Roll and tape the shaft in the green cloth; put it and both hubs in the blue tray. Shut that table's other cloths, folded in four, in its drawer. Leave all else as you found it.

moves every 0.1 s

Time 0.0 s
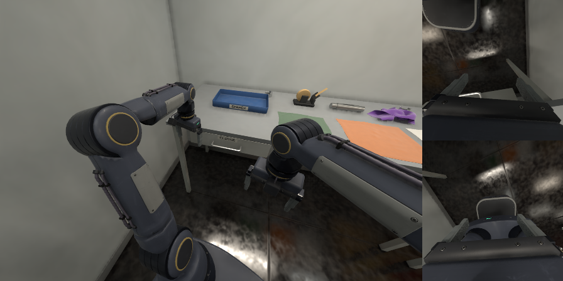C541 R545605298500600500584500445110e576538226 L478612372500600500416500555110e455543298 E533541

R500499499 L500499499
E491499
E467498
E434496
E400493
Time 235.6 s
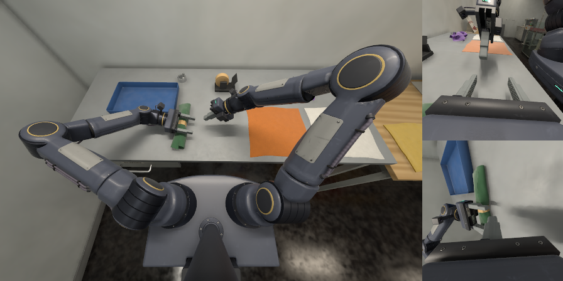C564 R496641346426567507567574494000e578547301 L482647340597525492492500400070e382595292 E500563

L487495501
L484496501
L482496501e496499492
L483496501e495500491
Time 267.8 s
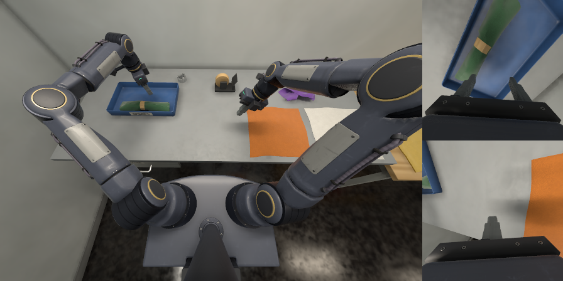C564 R535634348457590500590543500000e577537285 L421634390503599514452489587082e401574305 E500563

L516493517505483498500
L517492517505482497500e511502511
L517493517505482497500e511503511
L516494517505482498500
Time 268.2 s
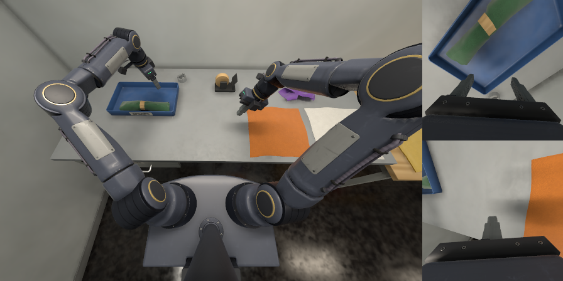C564 R535634348457590500590543500000e577537285 L428631398502598521431486571085e406574309 E500563

L516495516505483498500
L516497516505483497500
L517500517505483496500
L518503518505483495500
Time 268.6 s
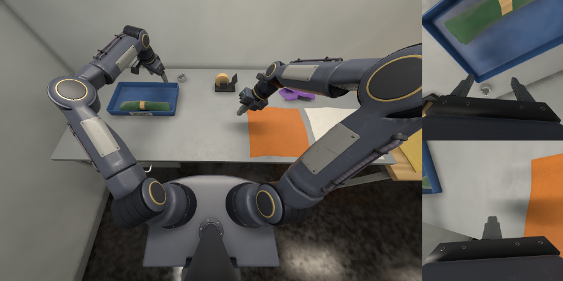C564 R535634348457590500590543500000e577537285 L435631405500596528415486551085e411574313 E500563

L519506518505483494500
L519508518506484494500
L519509518506484494500
L519509518506484494500
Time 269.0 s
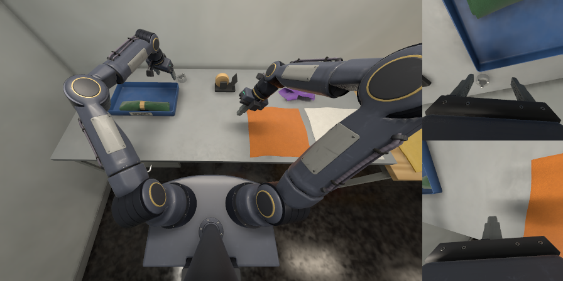C564 R535634348457590500590543500000e577537285 L443635414501594535404491528085e416576318 E500563

L519510518506484494500
L518510518506484494500e513512512
L516508515505486495500
L513507513504489496500
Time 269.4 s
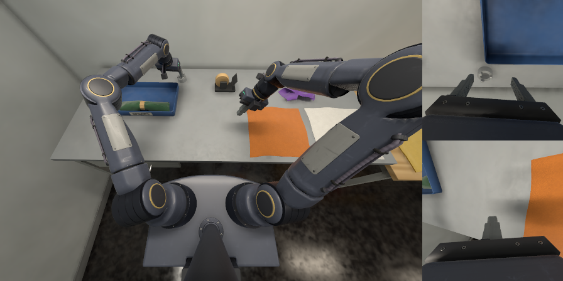C564 R535634348457590500590543500000e577537284 L450639421500591542400497506085e422580322 E500563

L509504509503492497500
L505503504502495498500
L503500501
hold
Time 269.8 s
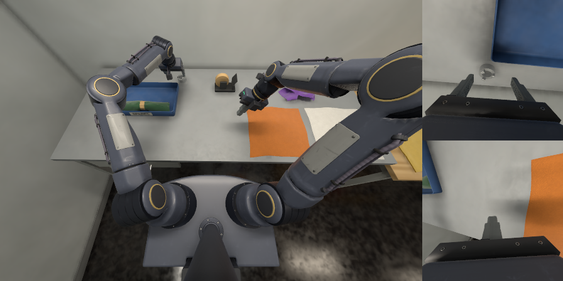C564 R535634348457590500590543500000e577537284 L452640423499590544400500500085e424581324 E500563

L500499499
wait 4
L499499499
hold
hold
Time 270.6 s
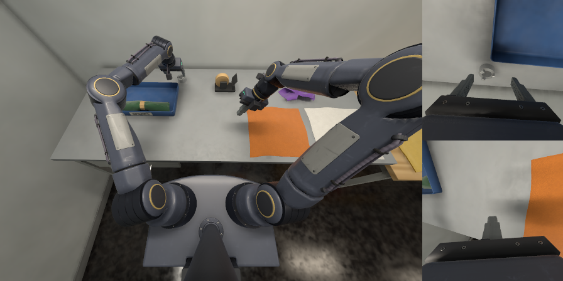C564 R535634348457590500590543500000e577537285 L451640423499590544400499500085e424581324 E500563

hold
L501502501500500500493
L503506504501500500500
L505511508502500500500
L506515511503500500500
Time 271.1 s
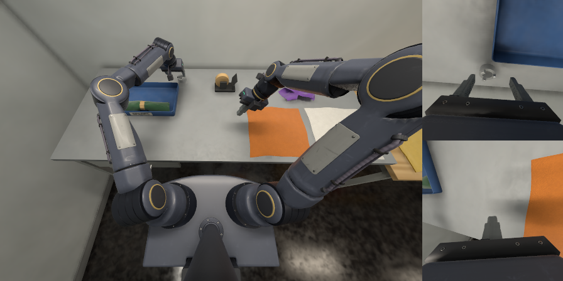C564 R535634348457590500590543500000e577537285 L452643425499589545400500500078e426583325 E500563

L506517513503500500500
L505516513503500500500
L504513511
L502511507
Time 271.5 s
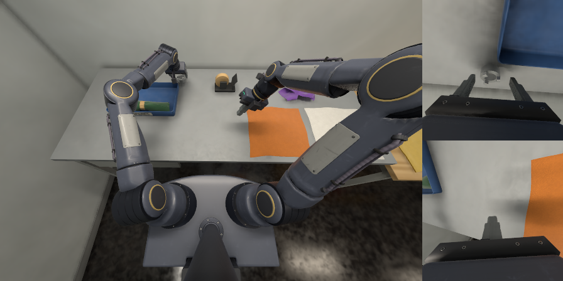C564 R535634348457590500590543500000e577537284 L454650431500588548400500500078e430589328 E500563

L501511506501500500500
L501510505
L501509505
L501509505
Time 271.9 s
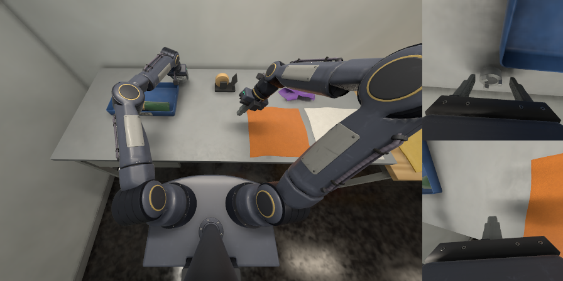C564 R535634348457590500590543500000e577537284 L455655433500587549400500500078e432593330 E500563

L500509504
L500507503
hold
hold
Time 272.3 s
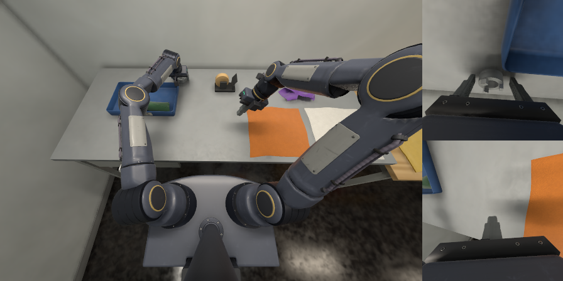C564 R535634348457590500590543500000e577537284 L455658435500587549400500500078e435596331 E500563

hold
L499500499500500500460
L499500499500500500460
L500499498500500500460
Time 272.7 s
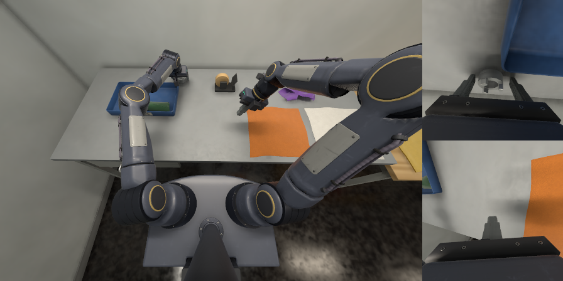C564 R535634348457590500590543500000e577537284 L455658435500587548400500500077e435597331 E500563

hold
L500499499500500500460
L500500499500500500460
L500500499500500500490
L500500499500500500490
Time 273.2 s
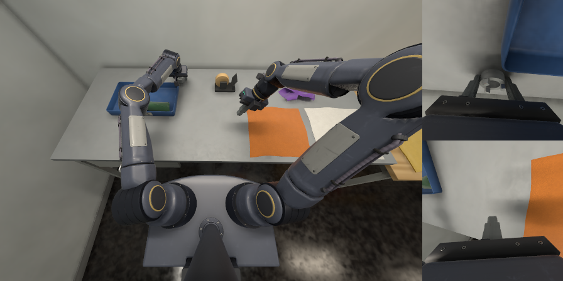C564 R535634348457590500590543500000e577537285 L455658435499587548400499500055e435597331 E500563

L500500499500500500490
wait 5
L500495498
L500489498
L500480498
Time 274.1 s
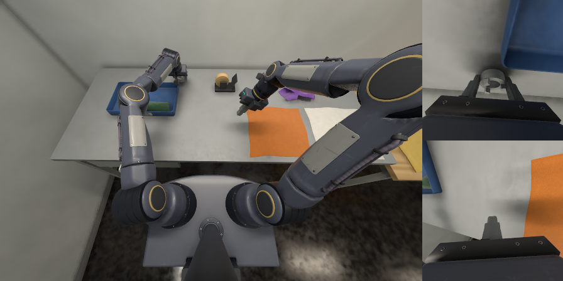C564 R535634348457590500590543500000e577537284 L455655435499588548400499500055e435596331 E500563

L500474497
L500471496
L499471493e495488496
L495475488
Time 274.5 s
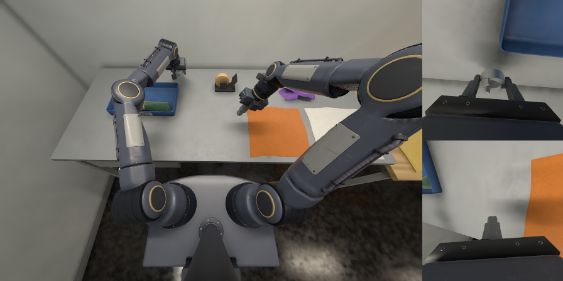C564 R535634348457590500590543500000e577537284 L455644433500588548400499500055e434590330 E500563

L488480481
L481489471
L476495463
L472499457
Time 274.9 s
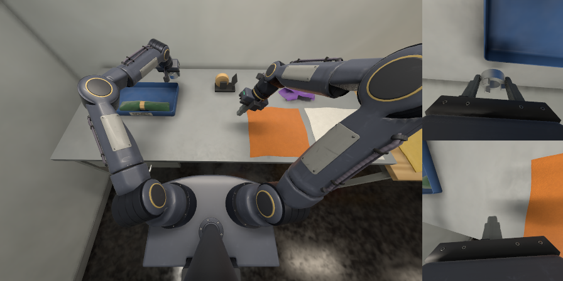C564 R535634348457590500590543500000e577537284 L446640421499587549400499500055e420580321 E500563

L473500458
L476502462e470484472
L479504467
L486510476
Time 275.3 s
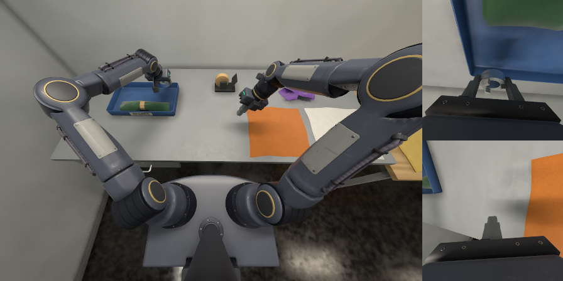C564 R535634348457590500590543500000e577537285 L437642406499587549400499500055e407571309 E500563

L491515485
L496520493
L498520497
L501517499
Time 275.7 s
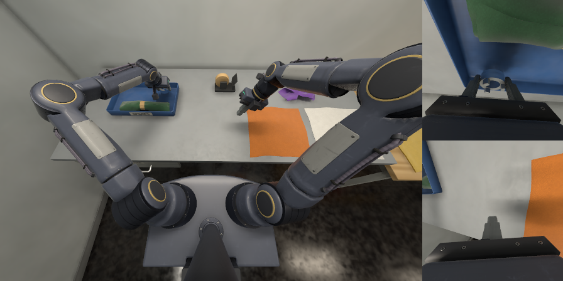C564 R535634348457590500590543500000e577537285 L435650404500588548400500500055e405572308 E500563

L501511499
L501506499
L500501499
hold
hold
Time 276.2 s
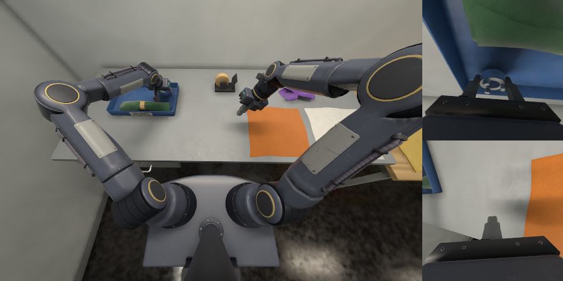C564 R535634348457590500590543500000e577537285 L435653404500588548400500500055e405573308 E500563

L500500499
L500502499
L501504499
L501505499
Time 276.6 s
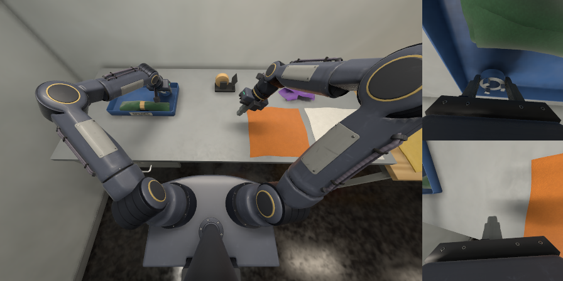C564 R535634348457590500590543500000e577537285 L435654404500587548400500500055e405574309 E500563

L500504499
L500504499
hold
hold
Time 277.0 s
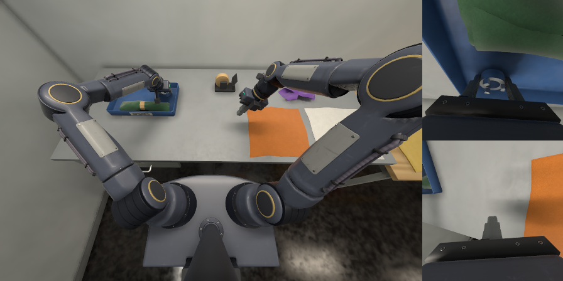C564 R535634348457590500590543500000e577537285 L435656404500588548400500500055e405575309 E500563

hold
L500499499500500500521
hold
hold
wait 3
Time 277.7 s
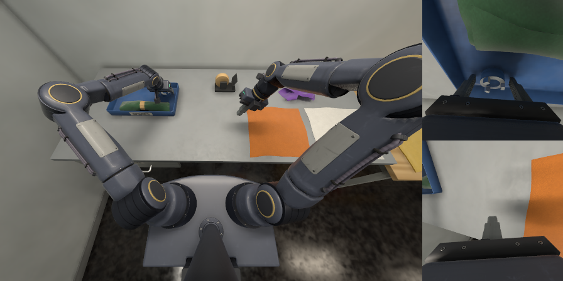C564 R535634348457590500590543500000e577537285 L435656404500588548400500500076e405575309 E500563

hold
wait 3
R501500504 L500496498
R503501510501501501500 L500491496e497499497
R506503519502501502500 L500485494
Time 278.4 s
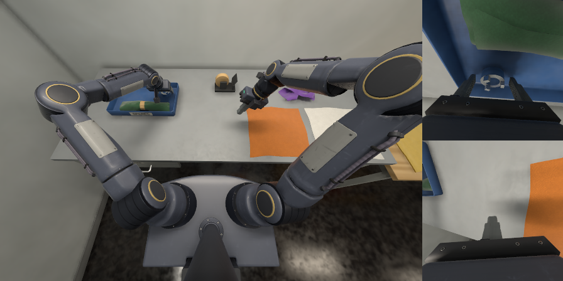C564 R536635351457590501590543500000e577538286 L435654403500588548400500500076e404574309 E500563

R509505528503502503500 L500480491
R511506536503502504500 L501477490
R512507542504503505500 L501477489
R513507545504503505500 L500478488
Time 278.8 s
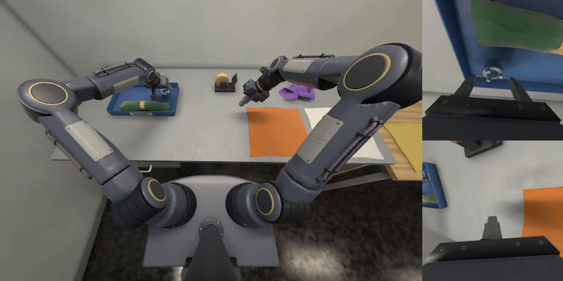C564 R540638367451587506587549499000e578543296 L435645399499588548400499500076e404569304 E500563

R513507545505503505500 L500479486
R512506544505502505500 L500480482499500500500
R513507544505502505500 L500481477497500500500
R513507545504503505500 L499483468494500500500e496487481
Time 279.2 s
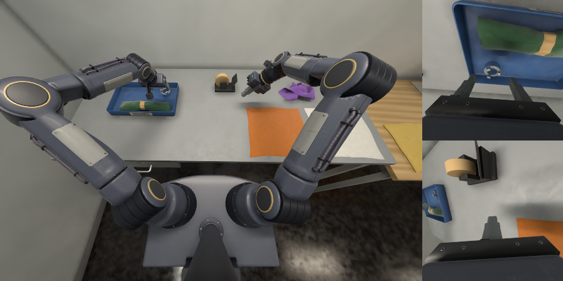C564 R546641386446583513584555499000e581554307 L435637391499589546400499500076e403562297 E500563

R513507545504503505500 L499485461491500500500
R512506544505503505500 L499486456490500500500
R512506543505503505500 L499486455490500500500
R511508541505503505500 L498487453490500500500
